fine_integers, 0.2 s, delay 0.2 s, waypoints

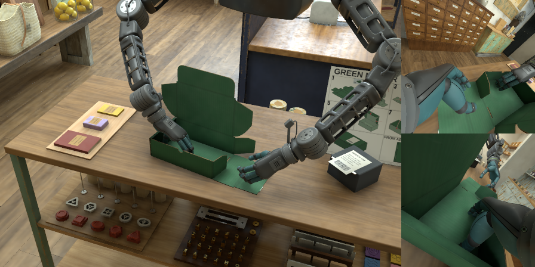R 491 -51 855, -2 3 -100, -7 100 3, 96, tips 15 -9 124, 21 100 125, 4 102 124, -12 102 122. L 474 207 900, -25 -80 -54, -96 14 24, 41, tips 15 -18 124, 20 -75 126, 4 -75 125, -12 -75 122. Base. Camera 1488 665 1776, -70 -44 -57, -53 85 1
49133,-5128,85501,1046,-31247,-429,9566,1542,-941,12391,2072,10016,12539,440,10234,12441,-1223,10181,12192,47364,20698,89960,15453,-15669,5570,4128,1473,-1840,12449,2049,-7483,12557,397,-7453,12477,-1249,-7547,12184,0,0,0

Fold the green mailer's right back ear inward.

48676,-5562,84387,1005,-31152,-499,9168,1456,-610,12476,2067,10022,12536,442,10180,12546,-1218,10187,12187,38134,23185,90319,15438,-15572,5413,4097,1432,-1835,12431,2115,-7410,12538,335,-7508,12520,-1249,-7594,12178,0,0,-5
